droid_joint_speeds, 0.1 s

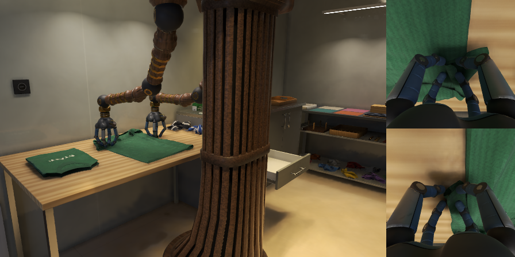R joints -6 26 0 64 0 -90 -40, 732 -177 821, 1 0 -100, 71 71 1, 43, tips 0 -32 179, 31 0 178, 0 31 178, -31 0 179. L joints -30 43 61 52 -37 -79 -60, 774 194 822, 0 0 -100, -70 71 0, 42, tips 0 31 179, 30 0 179, 0 -31 179, -30 0 178. Torso joints 550. Base. Camera -834 1048 1319, 68 -70 -22, -72 -69 0

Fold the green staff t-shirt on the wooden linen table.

[0.00, 0.00, 0.00, -0.01, 0.00, 0.00, 0.00, 0.75, 0.000, 0.000, 0.000, 0.001, -0.007, 0.010, 0.000, 0.000, 0.000, 0.000, 0.000, 0.000, 0.03, 0.00, -0.01, -0.07, -0.01, 0.05, 0.02, 0.78, 0.000, 0.000, 0.000, 0.000, 0.000, 0.000, 0.000, 0.000, 0.000, 0.000, 0.000, 0.000, 0.000, 0.000, 0.000, 0.00]
